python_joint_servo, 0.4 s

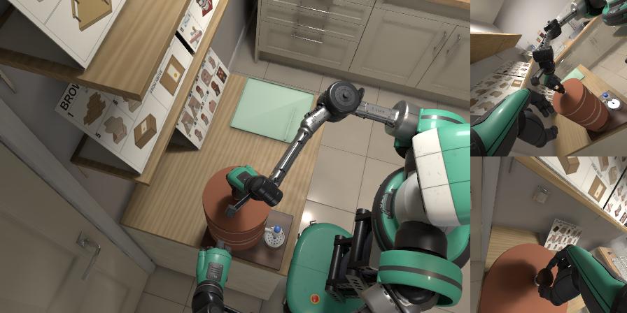R joints 105 1 -97 76 71 -99 109, 506 61 397, 0 1 -100, 80 -61 0, 18, tips 15 23 124, 15 69 125, 7 45 63, -10 42 56, -22 41 51. L joints 63 43 -11 76 99 -110 -59, 485 298 520, 19 -25 -95, -4 97 -26, 24, tips 15 -27 124, 23 -67 125, 6 -66 125, -10 -40 66, -22 -40 59. Torso joints 446. Base. Camera 382 484 1556, 13 -42 -90, -96 -29 0
right.servo_j([1.831, 0.016, -1.701, 1.329, 1.247, -1.735, 1.908])
right.gripper.move(0.018)
right.move_thumb(0.015, 0.023, 0.124)
right.move_index(0.015, 0.069, 0.125)
right.move_middle(0.007, 0.045, 0.063)
right.move_ring(-0.010, 0.042, 0.056)
right.move_little(-0.022, 0.041, 0.051)
left.servo_j([1.105, 0.757, -0.188, 1.333, 1.729, -1.916, -1.033])
left.gripper.move(0.024)
left.move_thumb(0.015, -0.027, 0.124)
left.move_index(0.023, -0.067, 0.125)
left.move_middle(0.006, -0.066, 0.125)
left.move_ring(-0.010, -0.040, 0.066)
left.move_little(-0.022, -0.040, 0.059)
torso.move(0.446)
base.move(0.000, 0.000, 0.000)

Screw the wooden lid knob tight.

right.servo_j([1.800, -0.023, -1.667, 1.266, 1.222, -1.815, 1.946])
right.gripper.move(0.020)
right.move_thumb(0.016, 0.022, 0.124)
right.move_index(0.016, 0.071, 0.125)
right.move_middle(0.007, 0.044, 0.063)
right.move_ring(-0.011, 0.042, 0.056)
right.move_little(-0.022, 0.041, 0.052)
left.servo_j([1.106, 0.756, -0.188, 1.336, 1.730, -1.916, -1.029])
left.move_thumb(0.015, -0.028, 0.124)
left.move_little(-0.021, -0.040, 0.059)
